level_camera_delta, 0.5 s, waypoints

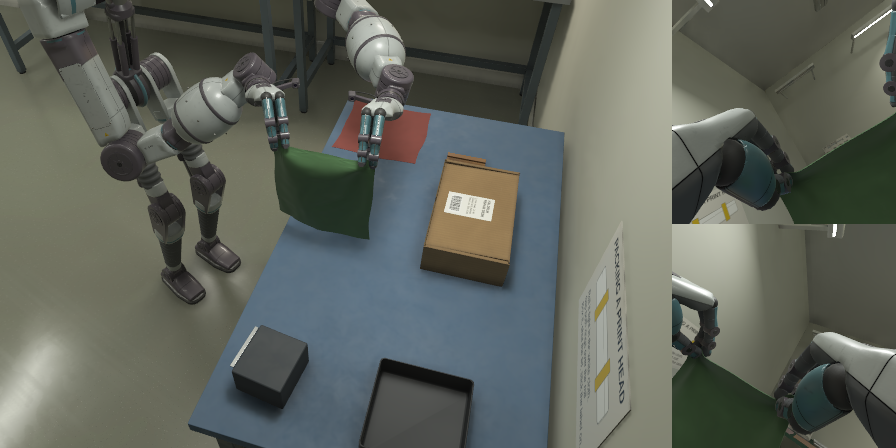R -129 818 1003, 20 54 -81, 12 -84 -53, 0, tips 23 58 149, 30 75 156, 5 70 155. L 65 821 946, -18 56 -81, 11 83 55, 0, tips 23 -58 149, 30 -74 156, 6 -69 155. Base. Camera 1939, 0 74 68, 100 0 0

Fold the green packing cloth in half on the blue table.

R495529476500500500500t502508497i500493498m500499500 L493530477t502493497i499507498m500501500 B500500500
